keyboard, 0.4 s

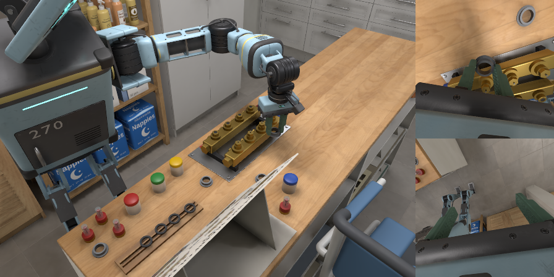R -647 419 370, 0 100 0, -80 0 -59, 110. L 193 654 798, 0 100 0, -97 0 -25, 32. Base. Camera 763, -2 65 76, 100 3 0

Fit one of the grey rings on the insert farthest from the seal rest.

L> d8 r15 w72 q2 x32
